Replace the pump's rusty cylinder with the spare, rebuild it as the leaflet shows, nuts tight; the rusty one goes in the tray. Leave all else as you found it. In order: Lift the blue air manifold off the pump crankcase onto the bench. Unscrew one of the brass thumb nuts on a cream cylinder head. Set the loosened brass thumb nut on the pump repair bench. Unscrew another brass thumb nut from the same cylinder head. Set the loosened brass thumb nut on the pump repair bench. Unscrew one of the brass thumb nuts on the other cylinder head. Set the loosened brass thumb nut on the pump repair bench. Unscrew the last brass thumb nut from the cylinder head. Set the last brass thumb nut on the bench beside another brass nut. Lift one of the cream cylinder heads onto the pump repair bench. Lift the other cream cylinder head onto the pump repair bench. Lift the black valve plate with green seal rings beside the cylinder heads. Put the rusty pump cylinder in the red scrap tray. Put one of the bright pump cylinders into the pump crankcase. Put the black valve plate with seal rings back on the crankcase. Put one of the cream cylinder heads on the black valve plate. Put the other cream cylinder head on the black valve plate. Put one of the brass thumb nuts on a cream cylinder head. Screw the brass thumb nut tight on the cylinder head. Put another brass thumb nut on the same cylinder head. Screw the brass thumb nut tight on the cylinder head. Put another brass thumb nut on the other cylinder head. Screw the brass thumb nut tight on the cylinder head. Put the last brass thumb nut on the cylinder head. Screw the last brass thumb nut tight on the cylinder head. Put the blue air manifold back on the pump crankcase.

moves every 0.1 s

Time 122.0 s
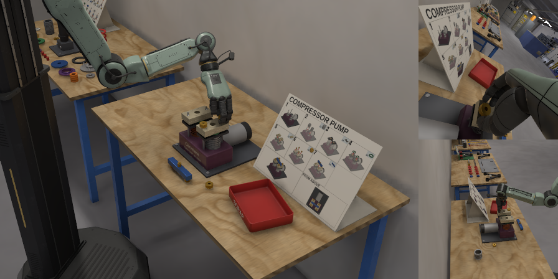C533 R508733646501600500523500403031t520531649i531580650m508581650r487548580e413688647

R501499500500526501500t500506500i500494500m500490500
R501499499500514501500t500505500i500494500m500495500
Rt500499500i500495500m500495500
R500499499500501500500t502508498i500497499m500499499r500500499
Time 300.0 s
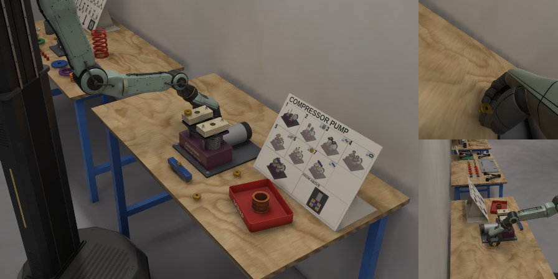C533 R493774702500600500594500535018t520538648i531576650m508574649r487548576e395694645

R500484500500492500500r500500497
R500476500500488500500t501516495r500500497
R500470500500485500500r500501497
R501466500500483500500
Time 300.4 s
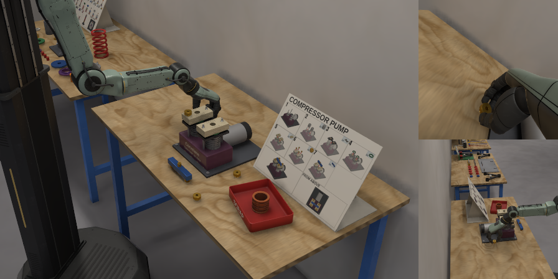C533 R493764702500600500586500551018t520538648i531576649m508574649r487548572e394694644

R501465500500481500500r500501497
R501464500500481501500
R500463499500481501500r500501497
R500463498500481501500
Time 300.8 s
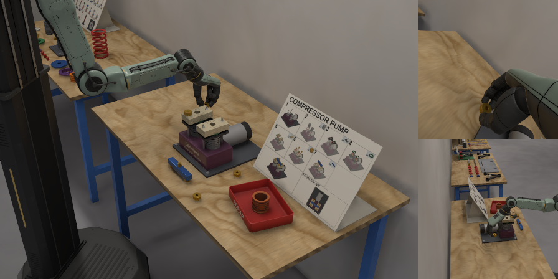C533 R493749702501600500568500573018t520538648i531576649m508574649r487550569e396694643

R501464496500481501500
R501464492500481501500r500502499
R501466487500481501500
R502469482500481501500
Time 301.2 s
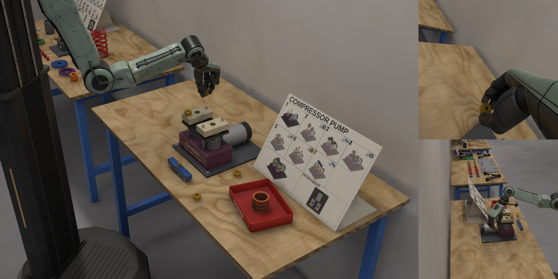C533 R493733699501600500545500590018t520538648i531576649m508574649r487552567e403692643

R502472477500481501500
R501477473500481501500
R501482469500481501500
R502487466499481501500
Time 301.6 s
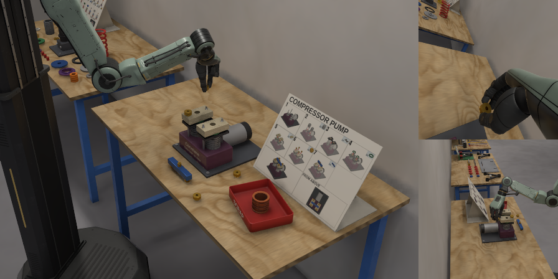C533 R493723687501600501517499599018t520538648i531576649m508574649r487552567e411690641

R502492464499481502500
R502495464499481502500
R502502467499482501500
R501512473499482501500
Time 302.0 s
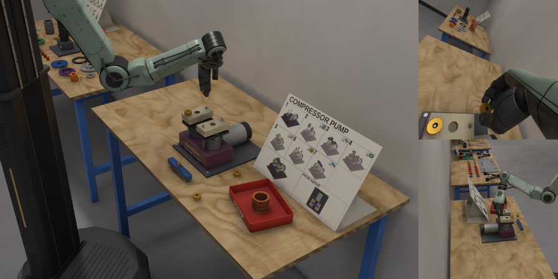C533 R494722672501600500488500599018t520538648i531576649m508574649r487552567e419686637

R500517482499486501500
R500515492499492501500
R500510498499496500500
hold
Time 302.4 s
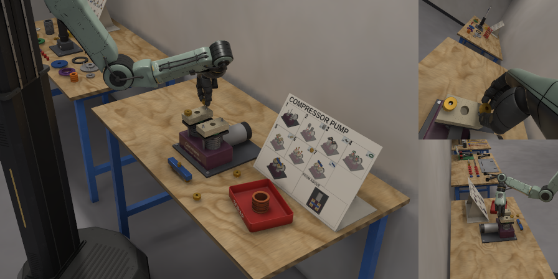C533 R494728667500600500473500596018t520538648i531576649m508574649r487552567e422685636

R500501500500500500500t500516495
hold
hold
hold
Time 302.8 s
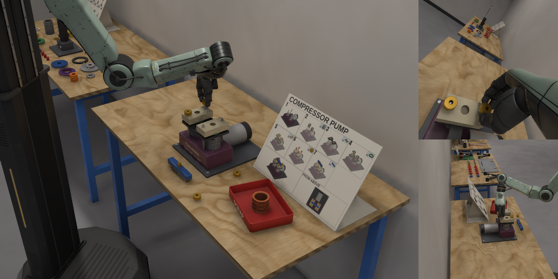C533 R494728667500600500473500596018t519538648i531576649m508574650r487552567e422685636

R501501500
R501503500
R501506500
R501507500
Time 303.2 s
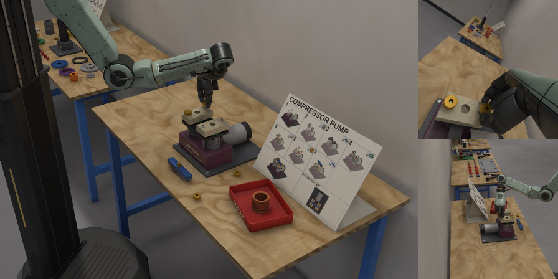C533 R494730667500600500473500596018t519538648i531576649m508574650r487552567e423685636

R500507500
R500507500500502500500
R500504500500513500500
R500501500500526500500
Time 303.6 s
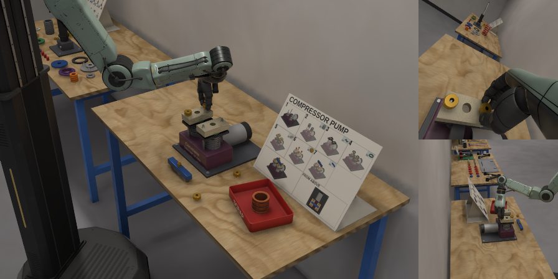C533 R494732667500600500481500598018t519538648i531576649m508574649r487552567e420686636

R500501499500537500500
R500502499500543499500
R500501499500543499500
R500501499500541499500
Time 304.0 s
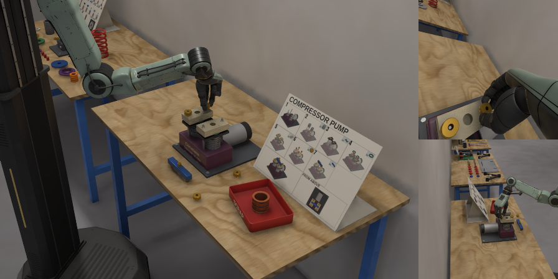C533 R494732667500600500540500592018t519538648i531576649m508574649r487552567e403692635

R501502499500539499500
R501501499500536499500
R501501499500534500500
R501501499500532500500
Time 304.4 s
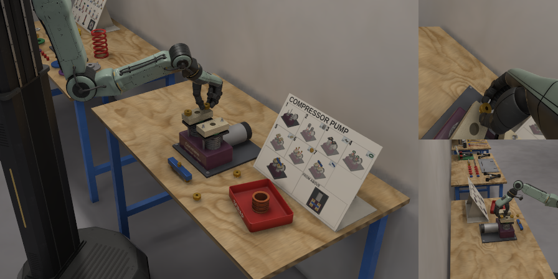C533 R494732667499600500582500557018t519538648i531576649m508574649r487552567e390695636

R501501499499531499500
R500501498499530499500
R500501498500530499500
R501501498500530500500
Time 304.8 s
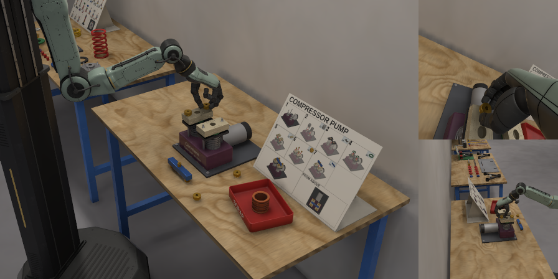C533 R494732667500600501599500515018t520537648i531575649m508574649r487552567e384696637

R501501498499530500500
R500501498499530500500
R500501498499532500500
R500501498499534500500
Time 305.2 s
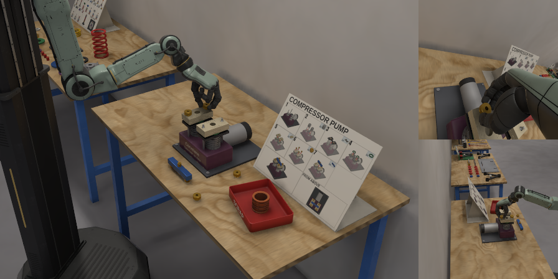C533 R494732667500600500595500469018t520537648i531575649m508573649r487552567e387695639

R500501498500535500500
R500501498500538501500
R500501498499539501500
R500501498499537501500
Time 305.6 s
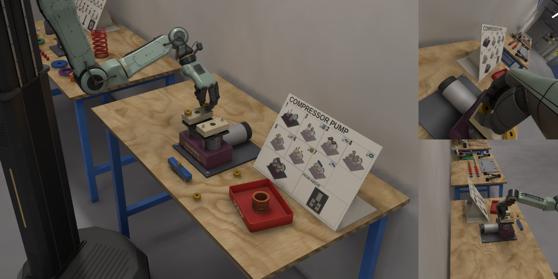C533 R494732668501600501564500423018t520537648i531575649m508573649r487552567e397693646

R499501498499532501500
R499501498499519501500
hold
hold
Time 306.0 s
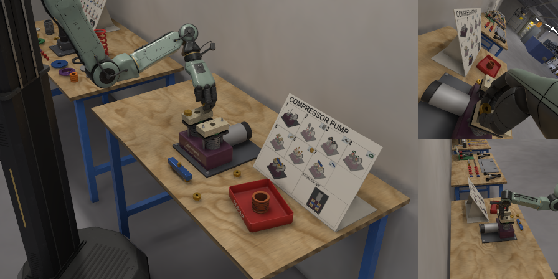C533 R494732668500600500538500408018t519537648i531575649m508573649r487552567e405690651

hold
R499501497500502500500t500509498i499497499m500497499
R499501497500501500500t499500500i500499500m500499500
R499501498500489501500t500499500i500501500m500501500
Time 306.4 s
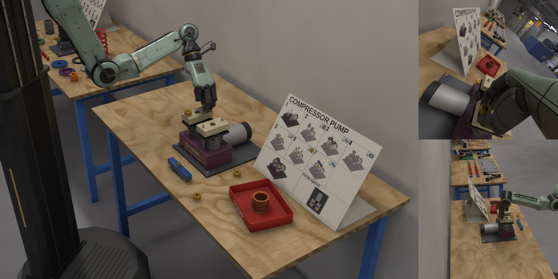C533 R494732668501600500538500407019t519535648i531575649m508573649r487552567e405690651

R499501498500475501500i500501500
R499501498500466500500t500500499i500502500m500502500
R499500499500461499500m500502500
R499499500500461499500t499497499i500505500m500506500r500500501
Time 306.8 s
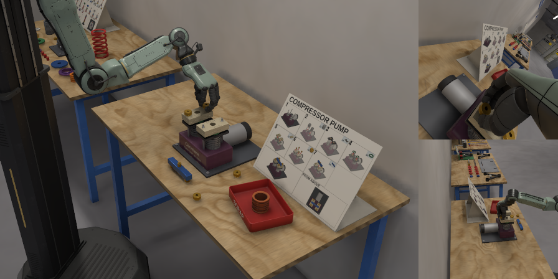C533 R493733667499600500576500435023t520534648i531577649m508575649r487552567e394694644

R500499500500464499500t499495500i500506500m500507500r500498505
R500500500501465499500t500496501i500506501m500506501r500499506
R500500500501467500500i500503501m500504501r500499506
R500499500500469500500i500500501r500499506
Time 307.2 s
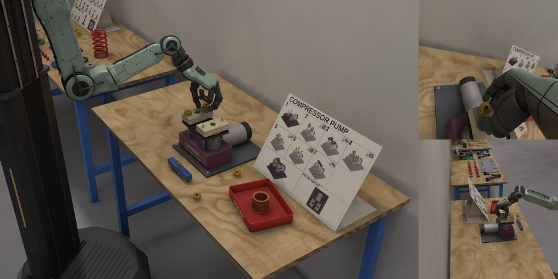C533 R493733667499600500598501482034t519529648i531584650m508582650r487551573e385696638

R500499500501470499500i500499500r500498505
R500499500501470499500r500498505
R500499500501470499500
R501499500501470500500
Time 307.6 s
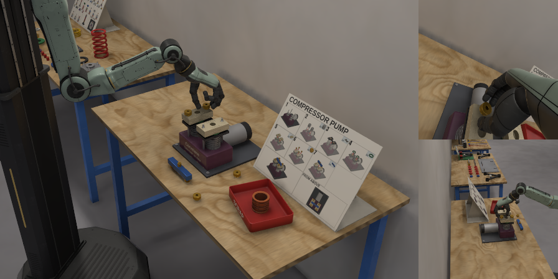C533 R493732667500600500596500528034t519529649i531583650m508583650r487548579e384696636

R500500499500469500500
R500500499500468500500
R500499500500468500500
R501499500500466501500
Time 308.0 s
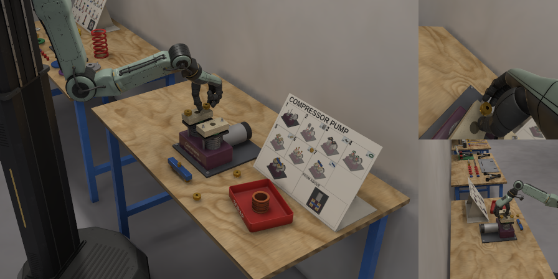C533 R493732667501600499572500569034t519529649i531583650m508583650r487548579e391695636

R501500500501464501500
R501500500501462501500
R500499500500459501500
R500499500500457501500t500502500i500498500m500498500
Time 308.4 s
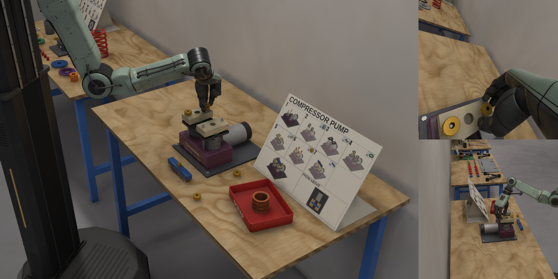C533 R494732667501600500522500598034t519529649i531583650m508583650r487548579e407691635

R500499500500460501500t500505500i500495500m500495500
R500499500500466501500t500508500i500491500m500491500
R500499500499478501500t500505500i500494500m500495500
Rt500504500i500494500
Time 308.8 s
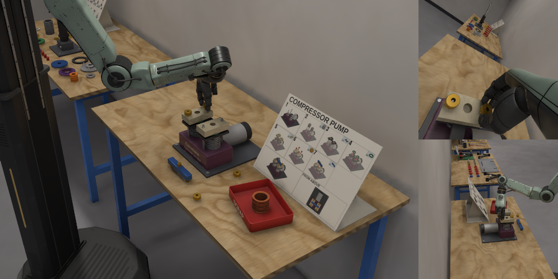C533 R494732667501600500472500596022t520535649i531576650m508577651r487548579e421685636

R500499500500510501500t500502499i499498499m500498499
R499500500500525501500t501510497i499495498m500494497r500500498
R500500499500536500500t501514496i499495498m500492497r500500496
R500500499500543500500t502515496i499493498m499491497
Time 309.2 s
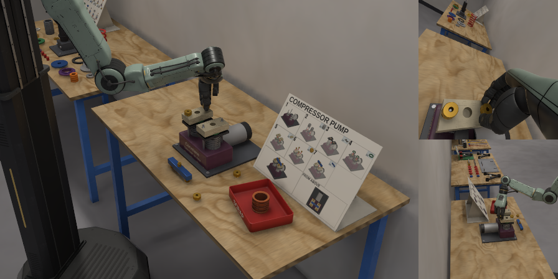C533 R494732667500600500504500600020t520537648i531575650m508576650r487548578e413689635

R499499500500543499500t502516495i498492497m499490496r500500496
R500499500500541499500t502516495i498491497r500500497
R500500499500539499500t501516495r500500497
R500499499500536499500r500501497
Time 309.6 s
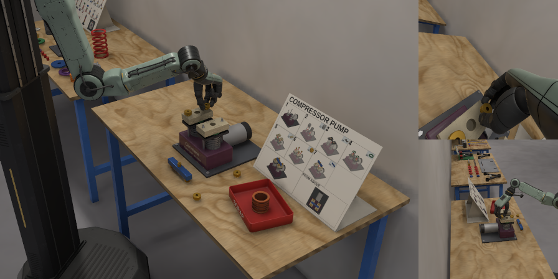C533 R493732667499600500562500578019t521538648i531575650m508576650r487549573e395694636

R500499499499534499500
R500499499499533499500r500501497
R500499499500531499500
R500499498500530499500t500516495r500501497
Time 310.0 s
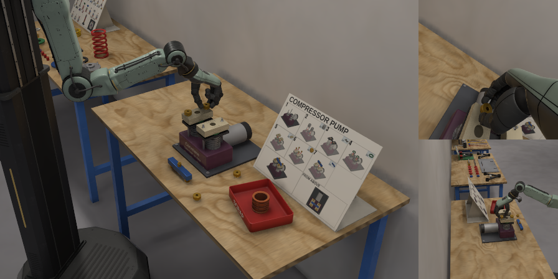C533 R493732668500600500592500539019t521538648i531575650m508576650r487550570e385696636

R500499498499530500500
R500499498499530500500
R500499498499530500500t499515495r500501499
R500499498499531500500
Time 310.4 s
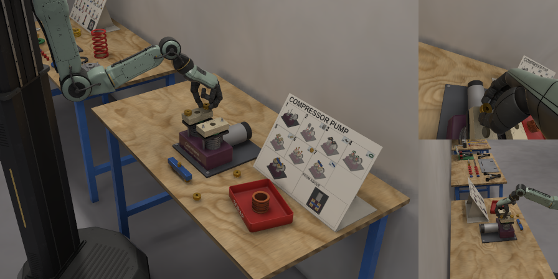C533 R493732668500600500600500494018t521538648i531575650m508575650r487551568e384696637

R500499498499532500500
R500499498499533500500
R500499498500535500500
R500499497500538501500
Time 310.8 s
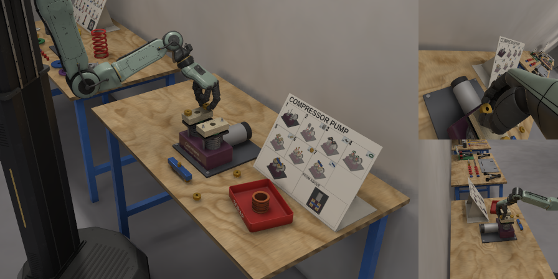C533 R494732668501600501584500446019t521537648i531574650m508575649r487551567e391695642

R499499497499539501500
R499499498499537501500t498517495i499492498m500493497
R499499498499533501500t498514496i499494498m500495498
R499499497499522501500t499505498i500498499m500498499
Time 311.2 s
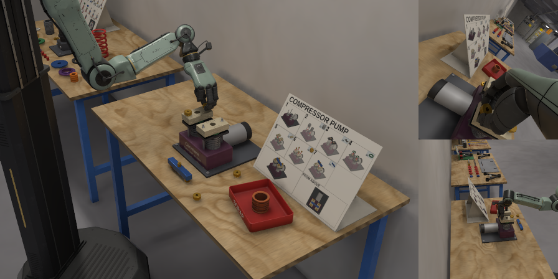C533 R494732668501600501544500410019t520536648i531573649m508574649r487551567e403691650

Rt501500500i500501500m499500500
R498499498499491502500t501500500m500501500
R498499498499475501500t501500500i500502500
R498500498500465501500i500502500m500502500
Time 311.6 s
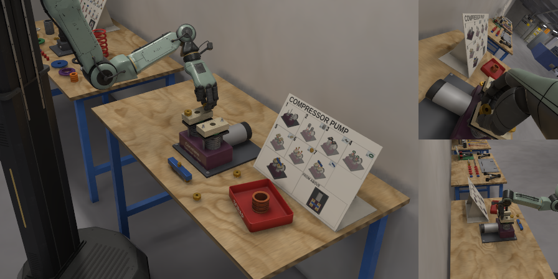C533 R494732667500600500552500415022t521534649i531575650m508575649r487551567e401692649

R499500499500460501500t500499500i500503500m500503500
R499500500500460500500t499496500i500506500m500506500r500499503
R499501500500463499500t498495500m500506500r500499506
R500501500500465499500i500504500r500499506
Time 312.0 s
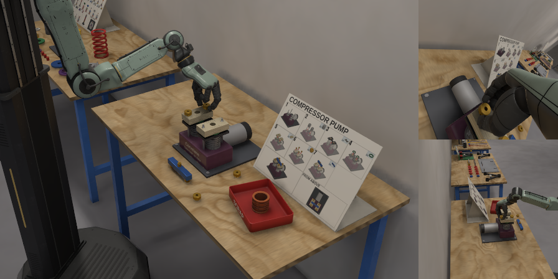C533 R494732667500600500590500457031t521530649i531580649m508581649r487550570e389695641

R500500500500466500500t499499500r500499507
R499500499501468500500m501501500r500499506
R499500500501469500500t500501500r500499505
R500500500500470500500r500499503
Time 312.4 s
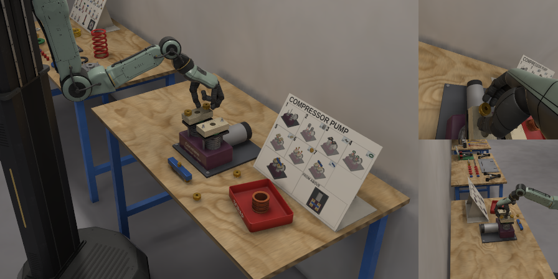C533 R493732667499600500600501505034t520529649i531582649m508583649r487549578e384696637

R500500500500470499500i500501500
R500500500501470500500
R500500500501469500500
R500500499500468500500
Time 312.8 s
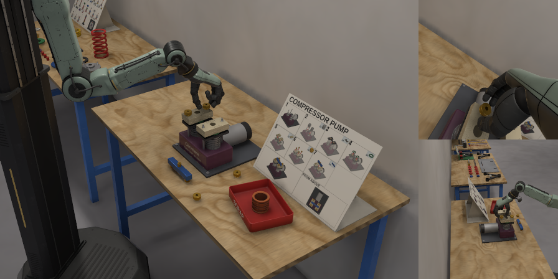C533 R493732667500600500587500549034t520529649i531583649m508583649r487548579e387695636

R500500499500468500500
R501500500500466501500
R501500500500463501500
R500500500500461501500
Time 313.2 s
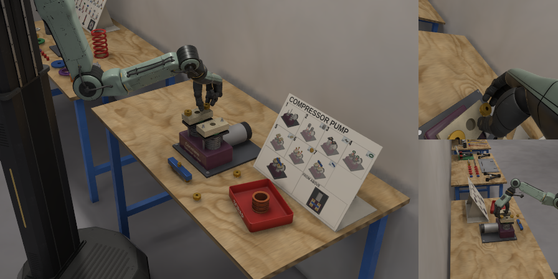C533 R494732667501600499551500586034t520529649i531583649m508583649r487548579e398694635

R500500500500459501500
R500500500500457501500t500501500m500499500
R500500500500459501500t500505500i500497500m500496500
R500499500500466501500t500508500i500493500m500492500
